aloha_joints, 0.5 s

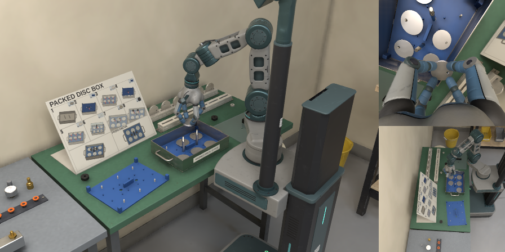R joints 47 -76 -3 129 1 50 50, 430 14 100, 6 1 -100, 93 -38 5, 37, tips 0 -28 156, 28 0 156, 0 27 156, -28 0 156. Torso joints 577. Base. Camera -651 1221 1022, 57 -64 -51, -74 -67 0
[0.822, -1.327, -0.044, 2.254, 0.025, 0.874, 0.870, 0.23, 0.000, -0.028, 0.156, 0.028, 0.000, 0.156, 0.000, 0.027, 0.156, -0.028, 0.000, 0.156, 0.577, 0.000, 0.000, 0.000]

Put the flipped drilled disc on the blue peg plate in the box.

[0.697, -1.562, 0.109, 2.116, 0.069, 0.846, 1.371, 0.14, 0.000, -0.027, 0.155, 0.021, 0.000, 0.153, 0.000, 0.021, 0.153, -0.021, 0.000, 0.153, 0.577, 0.000, 0.000, 0.000]
